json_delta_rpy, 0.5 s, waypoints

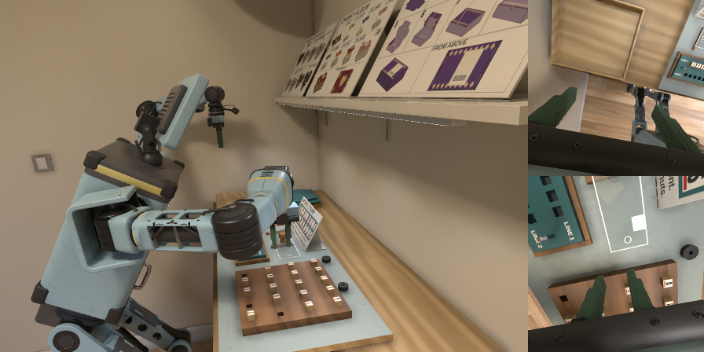R 497 -153 102, 0 0 -100, 100 -1 0, 32. L 358 394 352, 0 0 -100, 0 -100 0, 110. Base. Camera 326 -1093 554, 14 96 -24, 98 -16 -8

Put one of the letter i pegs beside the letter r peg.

{"right": {"position": {"x": 14.3, "y": -47.8, "z": -23.7}, "rotation": {"roll": 0.0, "pitch": 0.0, "yaw": -0.5}}, "left": {"position": {"x": -0.1, "y": 0.1, "z": 0.3}, "rotation": {"roll": 0.1, "pitch": 0.0, "yaw": 0.0}}, "base": {"forward": 0.0, "left": -0.1, "turn_left": 0.0}}
